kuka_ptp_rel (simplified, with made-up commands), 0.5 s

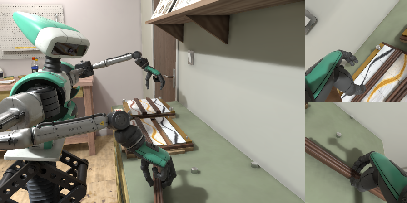R joints 105 116 -96 132 69 -58 32, 387 -436 62, 0 0 -100, 98 -18 0, 19, tips 15 31 124, 24 64 125, 6 64 125, -10 40 63, -21 39 57. L joints 109 75 -85 90 94 -67 -4, 571 396 171, 0 1 -100, -95 32 0, 65, tips 15 -7 124, 24 -87 125, 6 -87 125, -10 -40 66, -21 -40 59. Torso joints 204. Base. Camera 247 -1042 463, 20 95 -25, 98 -21 -2

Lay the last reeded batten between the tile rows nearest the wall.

R: PTP_REL {A1 4.60, A2 -8.73, A3 7.57, A4 3.10, A5 2.71, A6 -11.24, A7 8.54}
R: GRIP(4.2)
R: SET_thumb({thumb_x -1.2, thumb_y -5.2, thumb_z 3.8})
R: SET_index({index_x -0.1, index_y 1.7, index_z 1.7})
R: SET_middle({middle_x 0.8, middle_y 1.5, middle_z 1.6})
R: SET_ring({ring_x 0.1, ring_y 0.0, ring_z -4.5})
R: SET_little({little_x -0.4, little_y 0.8, little_z -3.2})
L: PTP_REL {A1 -0.15, A2 -0.11, A3 -0.10, A4 -0.14, A5 -0.01, A6 0.16, A7 -0.04}
L: GRIP(65.6)
SET_torso({t1 0.9})
